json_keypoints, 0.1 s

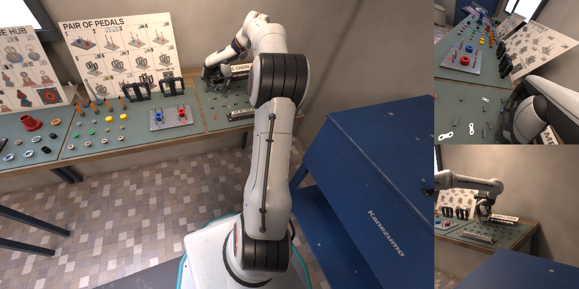R 698 -141 16, -2 6 -100, 61 79 3, 0, tips 25 53 154, 26 76 156, 9 62 97, -14 59 86, -30 56 76. Base. Camera 13 109 510, 59 -21 -78, -36 -93 -1
{"arm": {"points": [700.2, -147.7, 135.5, 691.4, -148.4, 15.4, 703.7, -132.6, 16.1], "thumb": [24.6, 53.4, 154.2], "index": [26.5, 75.6, 156.5], "middle": [9.0, 62.0, 96.5], "ring": [-14.2, 58.5, 85.5], "little": [-30.0, 55.6, 76.3]}, "base": [0.0, 0.0, 0.000]}

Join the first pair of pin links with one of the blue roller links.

{"arm": {"points": [715.9, -135.7, 139.9, 707.0, -135.7, 19.8, 720.2, -120.7, 20.5], "thumb": [25.2, 56.5, 153.3], "index": [26.7, 74.2, 155.7], "middle": [8.8, 61.9, 97.2], "ring": [-14.8, 58.4, 85.7], "little": [-29.5, 56.2, 76.6]}, "base": [0.0, -0.1, 0.000]}
